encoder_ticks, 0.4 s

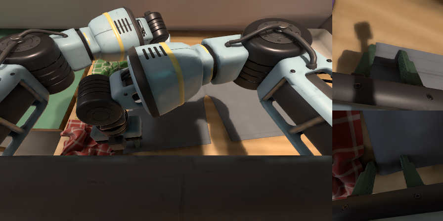R joints 121 -8 -96 102 96 -82 102, 294 117 816, -15 0 -99, 11 -99 -1, 44. L joints 116 7 -95 60 53 -65 70, 737 44 818, 61 5 -79, 9 -100 1, 41. Torso joints 332. Base. Head 0 62. Camera 201 0 1213, 47 0 -88, 0 -100 0
3421,1962,953,3212,3136,1118,3214,44,3371,2125,962,2734,2648,1311,2843,41,332,0,0,2048,2048,2752

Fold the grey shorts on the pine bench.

3418,1971,950,3216,3136,1118,3210,20,3367,2109,961,2709,2653,1309,2832,24,331,0,0,2048,2048,2752
